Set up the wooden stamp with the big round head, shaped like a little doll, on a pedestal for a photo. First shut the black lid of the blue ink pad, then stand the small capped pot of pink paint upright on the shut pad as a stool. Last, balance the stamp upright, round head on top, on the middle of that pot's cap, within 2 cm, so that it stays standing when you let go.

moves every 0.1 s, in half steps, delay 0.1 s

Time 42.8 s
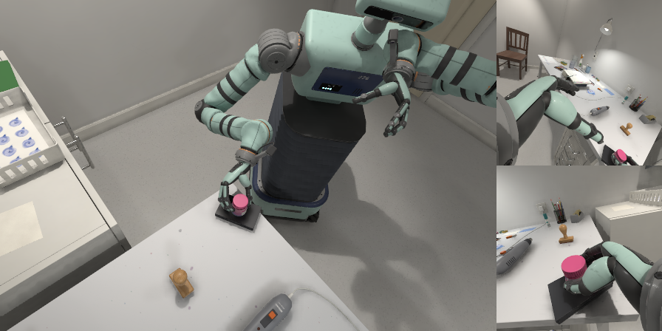C554 R515669336530557423407500463036t514514605i518561605m503564606e486681432 L579601361422542453449503586080t513510603i518411604m503411605e665582368

Rt500499500i500502500m500502500
Rt500496500i500505500m500504500
Rt500491500i500511500m500509500
Rt499490500i500512500m500510500
Rm500507500
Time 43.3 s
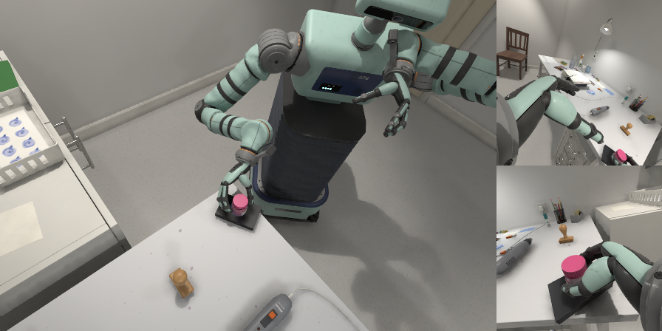C554 R515669336530557423407500463049t513508605i518569606m503571606e486681432 L579601361422542453449503586080t513510603i518411604m503411605e665582368

hold
hold
hold
R499480506
R496458513
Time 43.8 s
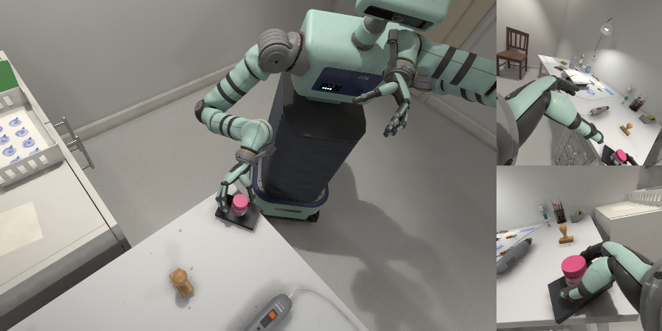C554 R515669336530557423407500463060t513503605i518575605m503576606e486681432 L579601361422542453449503586080t513510603i518411604m503411605e665582368

R490434516
R484420515498502500500t500502500i500499500m500499500e500490462
R466436489t500503500i500498500e486478466
R444462459498502498500t501514500i500491500m500495499e476468476
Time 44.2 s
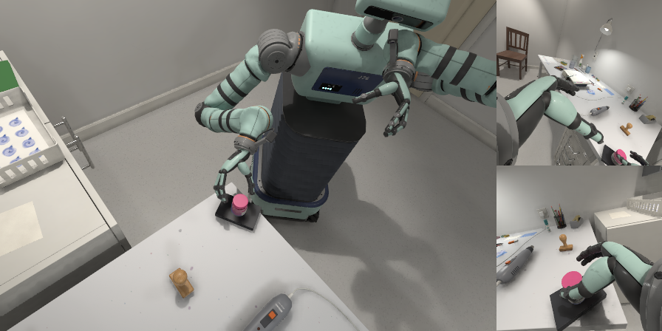C554 R513657339530556423407500463060t513503605i518575605m503576606e486680427 L579601361422542453449503586080t513510603i518411604m503411605e665582368

R434480442498502498500t500502500i500498500m500497500e471466485
R431492439498502500500e475470486
R431496437496502501500e481474485
R432498434496504499500e485474480
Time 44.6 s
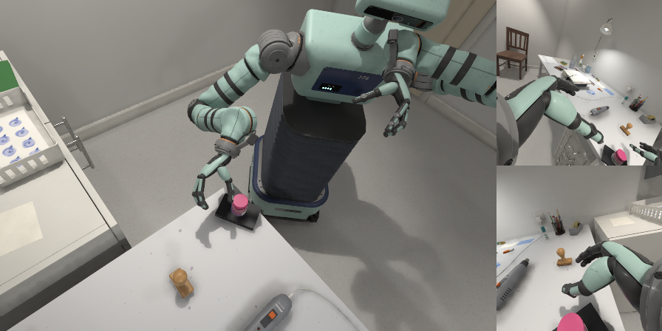C554 R499652328530555422407500464051t513509605i518571605m503572605e481673423 L579601361422542453449503586080t513510603i518411604m503411605e665582368

R432498434
R435500438496502501500
R448502444496502501500
R461504450
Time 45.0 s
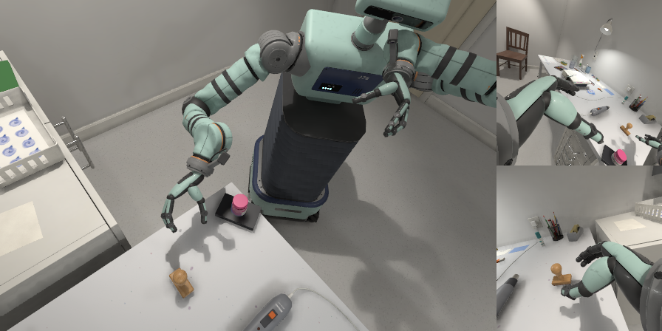C554 R484653313529554421406501466053t513506605i518572605m503572606e478667419 L579601361422542453449503586080t513510603i518411604m503411605e665582368

R480506463
R496506476498502500500
R502504488
R503502493
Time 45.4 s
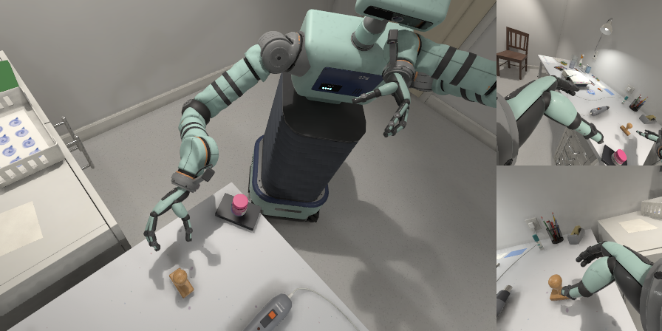C554 R478654304529553420406501466053t513506605i518572605m503572606e479665413 L579601361422542453449503586080t513510603i518411604m503411605e665582368

hold
hold
R508508485
R515518467
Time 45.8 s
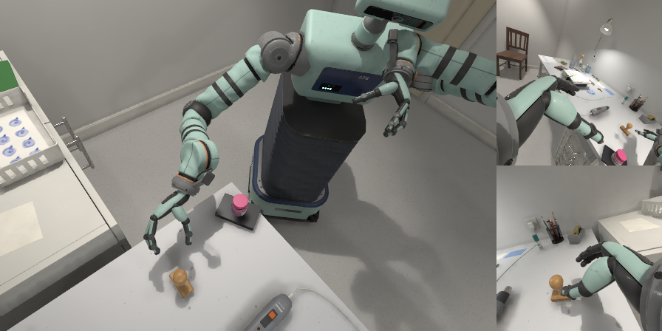C554 R478655303529552420406500467053t513506605i518572605m503572606e480666413 L579601361422542453449503586080t513510603i518411604m503411605e665582368

R518520463498500502500
R516518465
R515516469
R512516474e514496475
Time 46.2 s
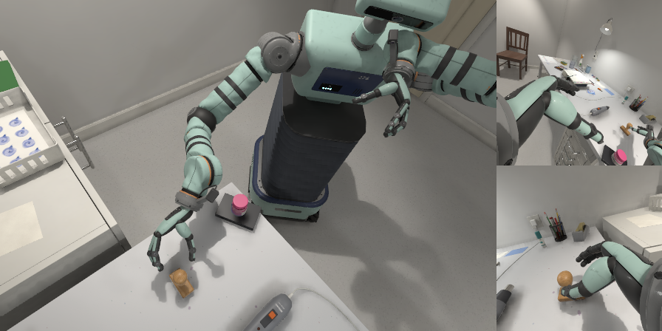C554 R481660295528552420406499467053t513506605i518572605m503572606e484667407 L579601361422542453449502586080t513510603i518411604m503411605e665582368

R511514478
R509508482
R507502491
hold
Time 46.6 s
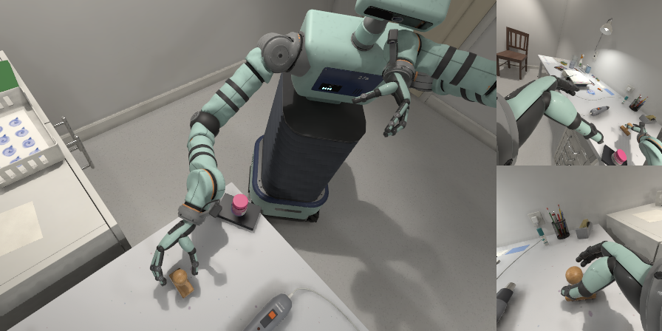C554 R483664289528552419406499467053t513506605i518572605m503572606e487666403 L579601361422542453449503586080t513510603i518411604m503411605e665582368

hold
Rt500502500i500497500m500497500
Rt500508500i500492500m500491500
R502496502t500511500i500488500m500488500
Rt500511500i500488500m500487500
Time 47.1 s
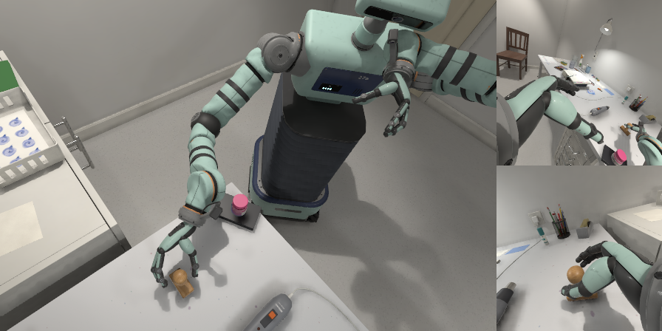C554 R484664289528552419406499467048t513508605i518569605m503569606e487666402 L579601361422542453449503586080t513510603i518411604m503411605e665582368

Rt500510500i500488500m500488500
Rt500510500i500494500m500494500
Rt500503500i500494500m500498499
Rt501513496i499491497m501494497
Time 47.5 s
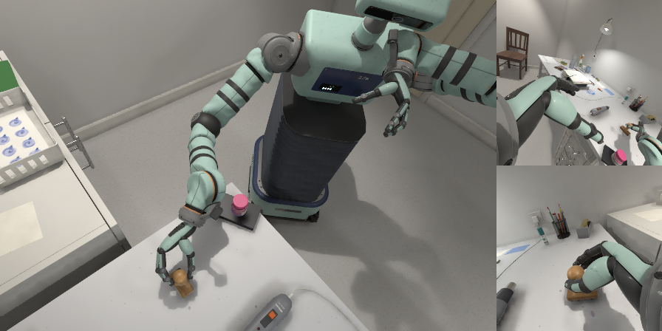C554 R484664289528552419406499467025t513519605i518556606m503557606e487666402 L579601361422542453449503586080t513510603i518411604m503411605e665582368

Rt503527490i499482493m501489495
hold
Rt502529489i499482493m500488496
hold
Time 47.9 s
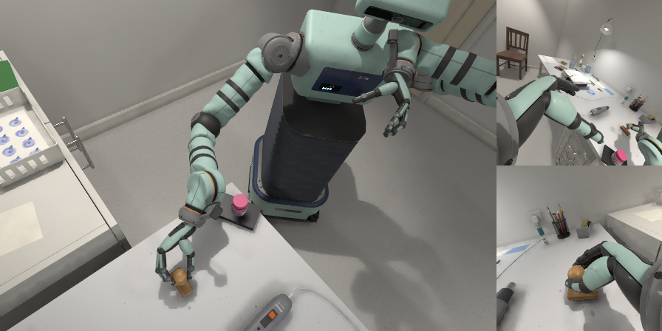C554 R484664289528552419406499467022t513520604i518554605m503556605e487666402 L579601361422542453449503586080t513510603i518411604m503411605e665582368

hold
Rt502527490i500483494
hold
R502492502t501524492i500485495m501489497
R502478502t501523492i500486495m501490496
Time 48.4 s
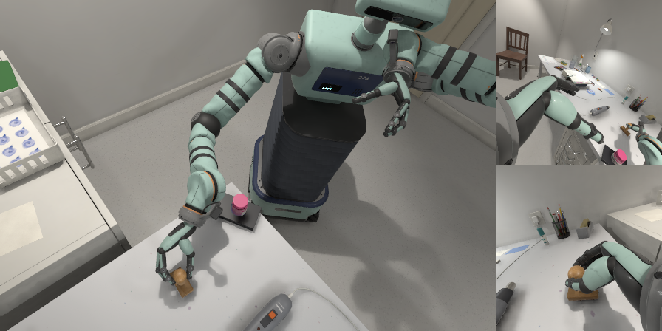C554 R484664289528552419406499467022t513521604i517554605m502555605e487666402 L579601361422542453449503586080t513510603i518411604m503411605e665582368

R503460504t501522492
R505436507t501521493i499487495m501490496 L503496504
R511420516i499488496m501491497
R525428540500494500500t501521494e485484505
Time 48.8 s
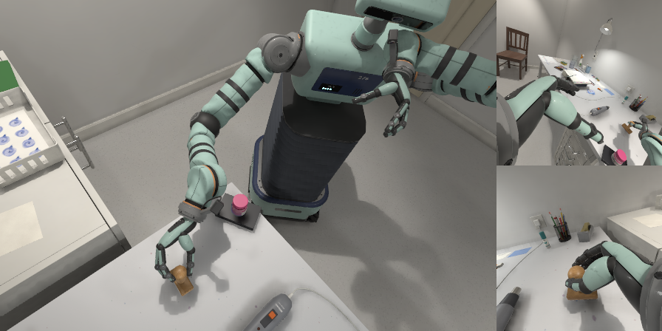C554 R484657289528552419406500467022t513520604i518553605m502555606e487664401 L579601361422542453449503586080t513510603i518411604m503411605e665582368

R539442564500486500500t501522493
R547460577500482500500t501525492i499486495m501489496
R552474581500480500500t502527490i499485494
R554480582502480500500t502528490i498484494m501488495
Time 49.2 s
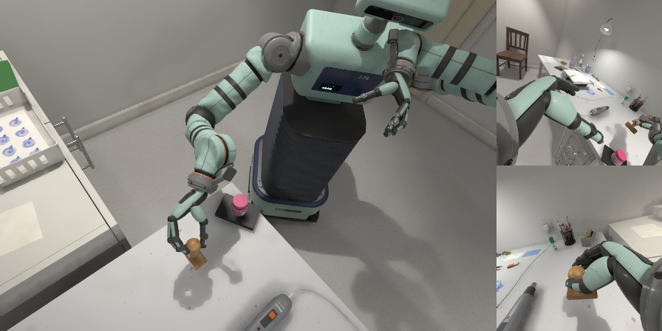C554 R491644301534552422409499459022t513520604i518553605m503555606e482663406 L579601361422542453449503586080t513510603i518411604m503411605e665582368

R555480584502482500500e479506542
R555480584500482500500e477502542
R552480583500480500500
R550480579502482500500
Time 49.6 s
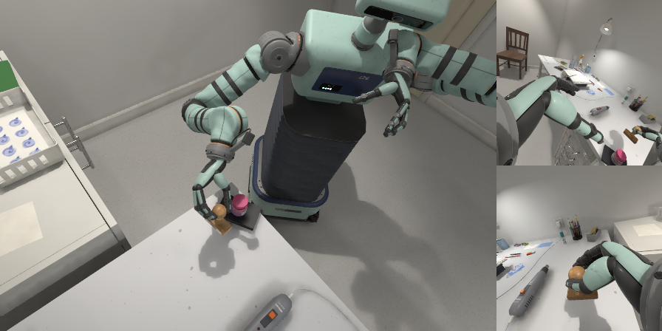C554 R503640319544552427415499448021t512520604i517553605m503555606e478665416 L579601361422542453449502586080t513510603i518411604m503411605e665582368

R546486571502484500500t503521491i500488495m501491497
R537504555502486500500t500489505i501508503m500507503
R524520536500490500500i501508503m500508504
R513516518
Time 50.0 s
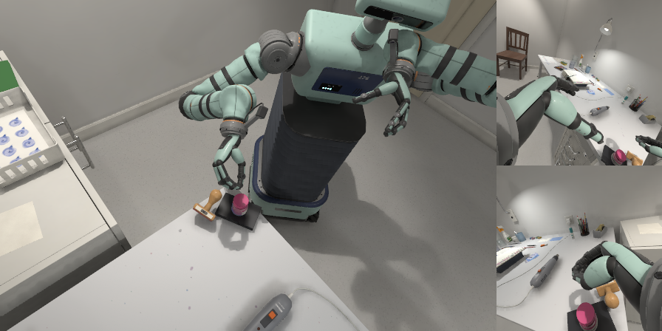C554 R513639334552552433421499438000t512537600i516545603m504545602e475666423 L579601361422542453449503586080t513510603i518411604m503411605e665582368

hold
R502498502
R502496502
hold
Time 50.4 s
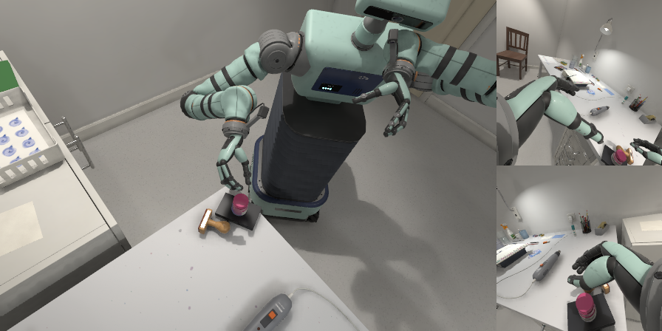C554 R514641336554552434423499437013t512527604i517552605m504552605e476668426 L579601361422542453449502586080t513510603i518411604m503411605e665582368

Rt500497500i501503500m500502500
R502498498503498506500t500492500i501508500m500508500
R499500492508494511500t500487500i500513500m500513500
R498500486515488516500t500488500i500512500m500512500
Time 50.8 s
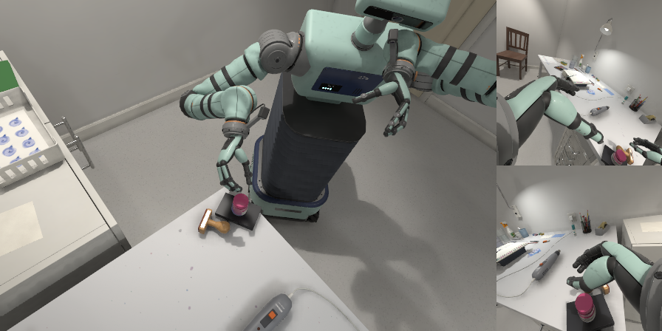C554 R514642336553555435423498436022t512522605i518557605m504557605e475667425 L579601361422542453449503586080t513510603i518411604m503411605e665582368

R497500482520486521500
R497502480522484525500
R497502480522484525500
R497502480522484525500
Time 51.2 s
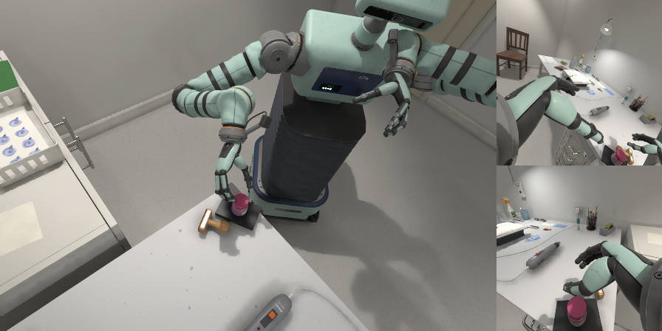C554 R513644332549572451432497427041t512513605i518567605m504567605e471657420 L579601361422542453449503586080t513510603i518411604m503411605e665582368

R497504480522482525500
R499504480522482525500
R499504480522484525500
R499504482522484525500
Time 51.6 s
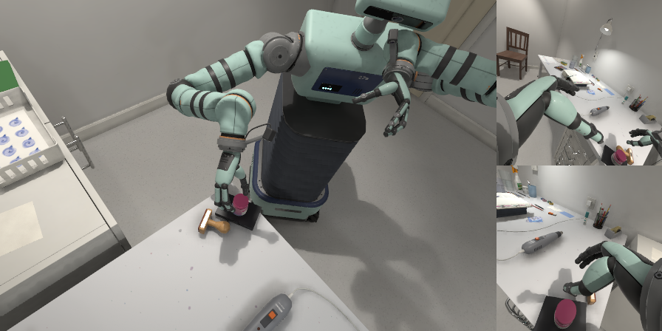C554 R512646327539587471442499418042t512512605i518567605m504567605e469647412 L579601361422542453449503586080t513510603i518411604m503411605e665582368

R499504482522482525500e517478455
R499506484522482525500
R501508484520484525500
R502508486521484527500
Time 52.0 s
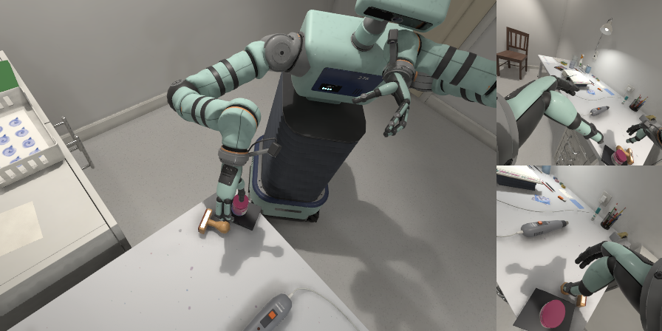C554 R511649324524597492453504412042t512512605i518567605m504567605e472640403 L579601361422542453449503586080t513510603i518411604m503411605e665582368

R502510488523484527500
R500516488522484525500
R500522486520482525500
R502532488520482525500
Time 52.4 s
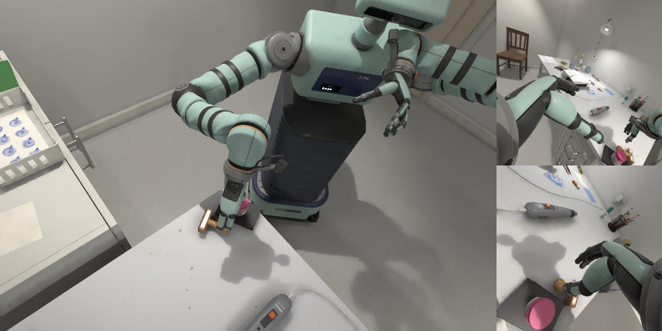C554 R510653321505599511463512408042t512512605i518567605m504567605e476636395 L579601361422542453449503586080t513510603i518411604m503411605e665582368

R502538489520484523500
R503538495517488519500
R502532502515490516500
R503520504510492512500
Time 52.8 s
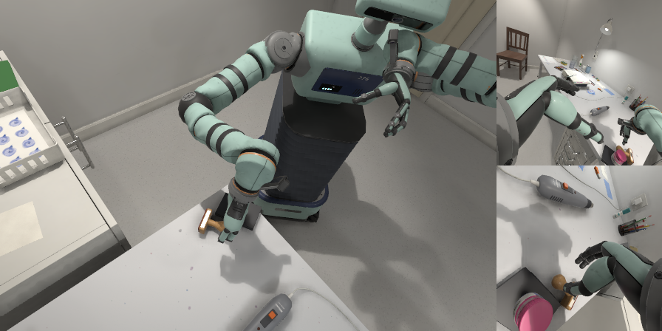C554 R509662319487596526471521407042t512512605i518567605m504567605e482637389 L579601361422542453449502586080t513510603i518411604m503411605e664582368

R503510504505496507500
R502504502501498504500
R502502502500498502500
hold
